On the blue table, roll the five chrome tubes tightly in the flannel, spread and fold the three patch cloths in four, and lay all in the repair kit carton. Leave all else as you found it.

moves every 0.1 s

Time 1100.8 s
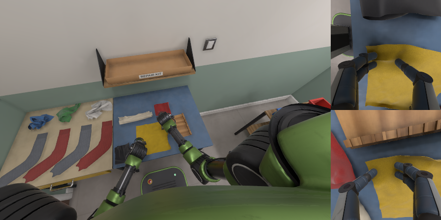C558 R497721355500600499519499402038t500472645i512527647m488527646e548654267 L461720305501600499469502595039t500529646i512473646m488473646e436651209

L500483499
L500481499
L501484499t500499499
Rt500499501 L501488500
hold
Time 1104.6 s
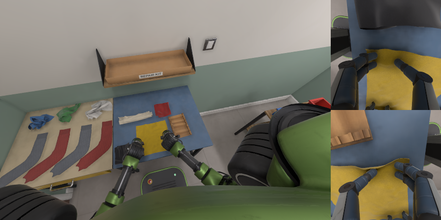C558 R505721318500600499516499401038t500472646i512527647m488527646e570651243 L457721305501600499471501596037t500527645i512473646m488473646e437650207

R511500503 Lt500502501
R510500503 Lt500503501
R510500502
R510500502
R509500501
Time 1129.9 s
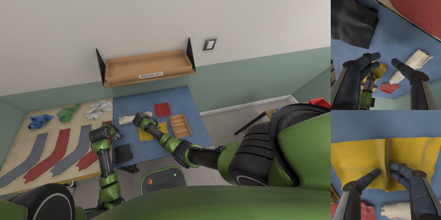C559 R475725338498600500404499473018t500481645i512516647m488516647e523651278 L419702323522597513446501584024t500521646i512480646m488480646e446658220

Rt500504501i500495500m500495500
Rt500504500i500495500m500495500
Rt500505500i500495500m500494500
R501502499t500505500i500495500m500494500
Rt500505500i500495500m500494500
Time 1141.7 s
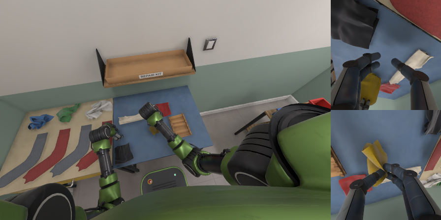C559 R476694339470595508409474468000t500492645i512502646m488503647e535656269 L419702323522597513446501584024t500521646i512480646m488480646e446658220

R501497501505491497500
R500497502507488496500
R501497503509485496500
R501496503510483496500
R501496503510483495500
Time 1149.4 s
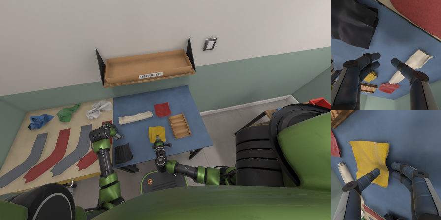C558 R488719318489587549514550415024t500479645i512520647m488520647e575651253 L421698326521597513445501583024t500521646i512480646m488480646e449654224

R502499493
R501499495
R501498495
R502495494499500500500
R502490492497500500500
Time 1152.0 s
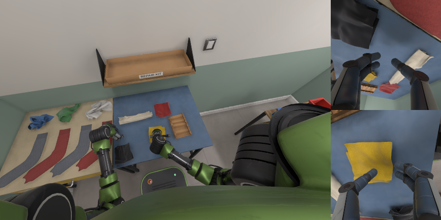C558 R488712321497599513513514402038t500472645i512527647m488527647e566653252 L421698326521597513445501583024t500521646i512480646m488480646e449654224

R499517505494502499500
R499518502495501498500
R500516502496501499500
R500514501497501499500
R500510500497501499500
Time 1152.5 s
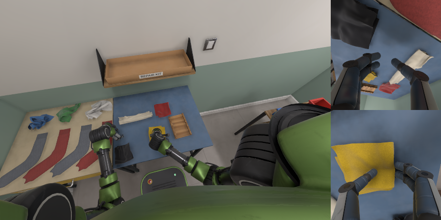C558 R487720323499600505511505401038t500472645i512527647m488527647e561654254 L421698326521597513445501583024t500521646i512480646m488480646e449654224

hold
R501502499
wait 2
R501500500t500504500i500495500m500495500
R500500502
R500500503t500504500
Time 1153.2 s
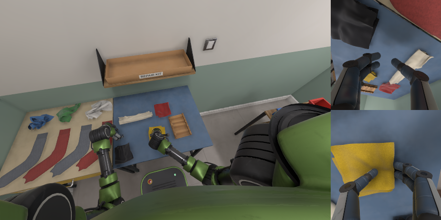C558 R487721323500600503510503401033t500475645i512524647m488525646e559654255 L421698326521597513445501583024t500521646i512480646m488480646e449654224

R500500503t500504500i500495500m500495500
R500500503t500504500i500495500m500495500
R500500503t500504500i500495500
R500500503t500504500i500495500m500495500
R500500503t500504500i500495500m500495500
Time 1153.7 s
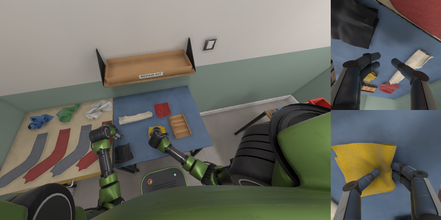C558 R487721325500600504511503401021t500480645i512518647m488519646e558654256 L421698326521597513445501583024t500521646i512480646m488480646e449654224

R500500503t500504500i500495500m500495500
R500500503t500504500i500495500m500495500
R500500503t500504500i500495500m500495500
R500500503t500504501i500495500m500495500
R500500503t500504501i500495500m500495500
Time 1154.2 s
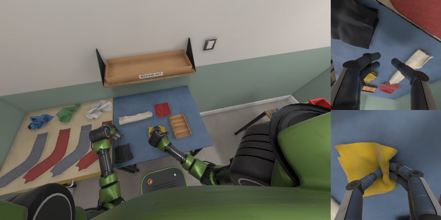C558 R487721326500600504511504401009t500486645i512511647m488513647e557654256 L421698326521597513445501583024t500521646i512480646m488480646e449654224

R500500502t500504501i500495500m500494500
Rt500505500i500494500m500494500
R501501500t500506500i500494500m500493500
Rt500502500i500493499m500493499
Rt500501499i500491498m500491498
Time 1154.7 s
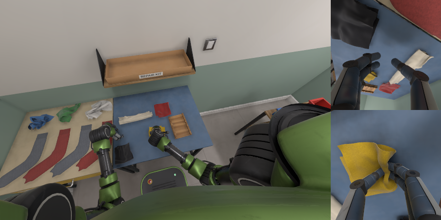C558 R487721327500600504510504401002t500490647i512509649m488509649e557654256 L421698326521597513445501583024t500521646i512480646m488480646e449654224

Rt500508497i500492497m500492497
Rt500519491i500485492m500485492
Rt500529484i500478487m500478487
Rt500531482i500475486m500475486
Ri500476487
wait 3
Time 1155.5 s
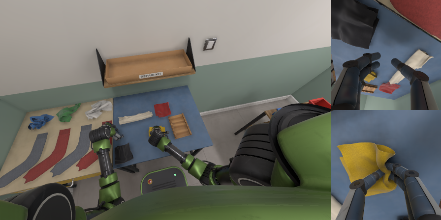C558 R487721327500600504510504401000t500491646i512506647m488507648e557654256 L421698326521597513445501583024t500521646i512480646m488480646e449654224

R500499499
R500496499501500501500
R500492499
R501489500502500501500
R501486500502501501500t500528483
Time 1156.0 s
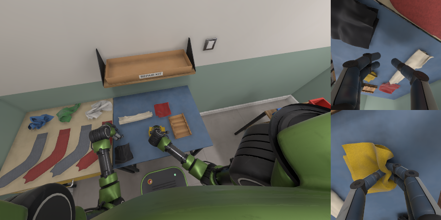C559 R484722323499600505509505401000t500492645i512506647m488507647e555658251 L419701323522597513446501584024t500521646i512480646m488480646e446658220

R500484500502501501500
R500484500502501500500
R500485501502501500500
R500488501502501500500
R500491501
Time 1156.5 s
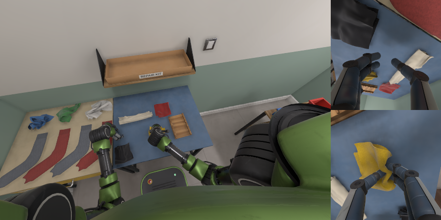C558 R487712328498600508509508401000t500493645i512506647m488506647e559654255 L421698326521597513445501583024t500521646i512480646m488480646e449654224

R500494500
hold
hold
hold
R500496500501500501500
R500493502
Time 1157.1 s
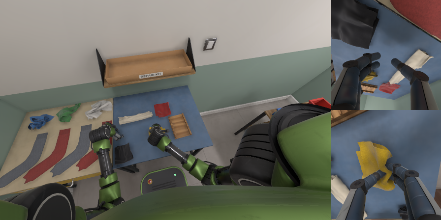C558 R486711328498600509509509401000t500493645i512506647m488506647e559654255 L421698326521597513445501583024t500521646i512480646m488480646e449654224

R500487504502501501500
R500483506
R500479507502502500500
R500476508503502500500
R501475509503502501500
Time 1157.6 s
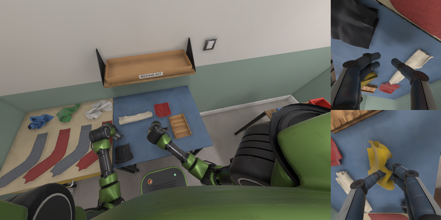C558 R486704331498599511507512401000t500493645i512506647m488506647e558654256 L421698326521597513445501583024t500521646i512480646m488480646e449654224

R502475509503502501500
R502476509502504502500
R502476508501506503500
R503475509501508504500
R504476509501509504500
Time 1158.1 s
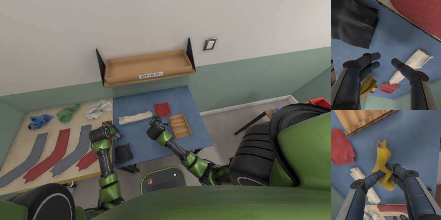C558 R487693335495599514499514401000t500493645i512506647m488506647e556654257 L421698326521597513445501583024t500521646i512480646m488480646e449654224

R504476509501508504500
R504478507500508503500
R504482506500506503500
R504487504500505502500
hold
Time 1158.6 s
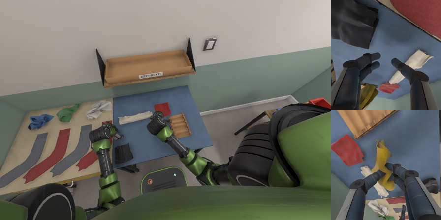C559 R486688335491598516487514402000t500493645i512506647m488506647e551658254 L419702323522597513446501584024t500521646i512480646m488480646e446658220

hold
hold
hold
hold
hold
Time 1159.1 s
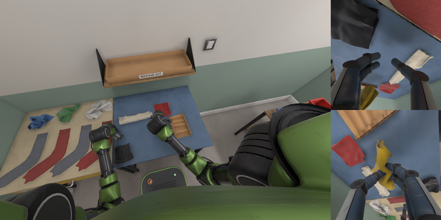C559 R486687335491598516486514402000t500493645i512506647m488506647e551658254 L419702323522597513446501584024t500521646i512480646m488480646e446658220

hold
hold
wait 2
R500496499e500497500 L501496499e500497500
R500489499e500490500 L501490499e500490500
R500480500e500482500 L500481499e500482500
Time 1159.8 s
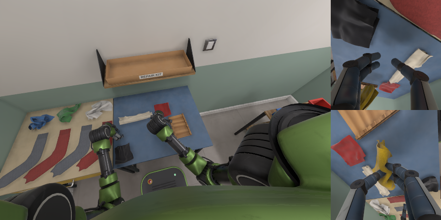C559 R486686335491598516486514402000t500493645i512506647m488506647e551658254 L419701323522597513446501584024t500521646i512480646m488480646e446658220

R501472500e500476500 L500473499e500476501
R501468499e499474501 L500468499e500474501
R501468499e500474500 L501468500e500474501
R500472499e500474500 L501472499e500474501
R500474499e500474500 L501474499e500474501
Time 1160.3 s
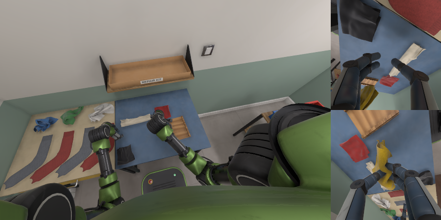C558 R489682338491598516486515402000t500493645i512506647m488506647e554655257 L422697325521597513445501584024t500521646i512480646m488480646e449654223

R500474499e500474500 L500474499e500474500
R501474499e501474500 L500474499e500474500
R501476499e501474499 L500476499e500474500
R501482499e502476498 L501482499e500476500
L501490499
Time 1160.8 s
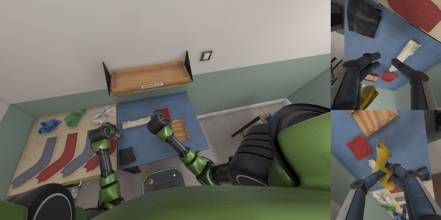C558 R487689339491598516487514402000t500493645i512506647m488506647e553661259 L420703326521597513445501583024t500521646i512480646m488480646e448661224

hold
hold
hold
hold
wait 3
B505493500
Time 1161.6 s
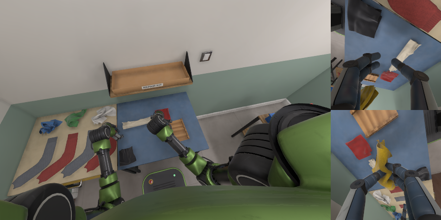C559 R482685337491598516486514402000t500493645i512506647m488506647e546656256 L414699325522597513446501584024t500521646i512480646m488480646e441655222

B512480500
L502499502500500500500 B519468500
R506501505500500501500 B522465500
L506499504 B519470499
B511483499
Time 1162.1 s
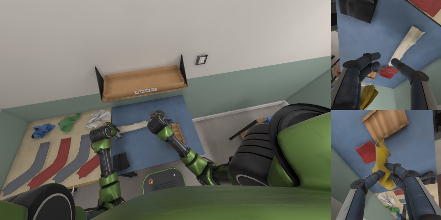C559 R486685336491598516487514402000t500493645i512506647m488506647e550656254 L418699323521597513445501584024t500521646i512480646m488480646e445655220

hold
hold
hold
hold
hold
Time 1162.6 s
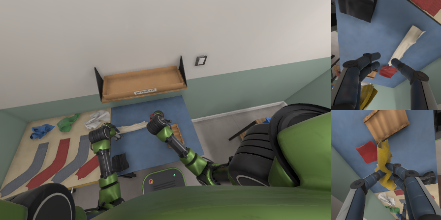C559 R484684334492598517487516402000t500493645i512506647m488506647e551656255 L416699321522597514445501583024t500521646i512480646m488480646e446655220

hold
hold
hold
hold
hold
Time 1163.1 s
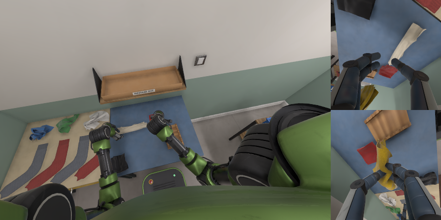C559 R485686336491598516487515402000t500493645i512506647m488506647e551656255 L418700323521597513445501583024t500521646i512480646m488480646e446656220

hold
hold
hold
hold
hold
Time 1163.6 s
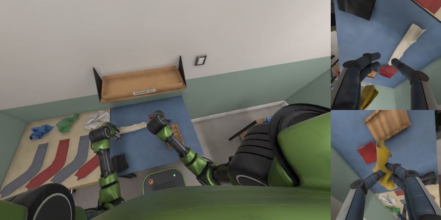C559 R486686337491598516487515402000t500493645i512506647m488506647e551656256 L418700323522597513445501583024t500521646i512480646m488480646e447656221

hold
hold
hold
hold
hold
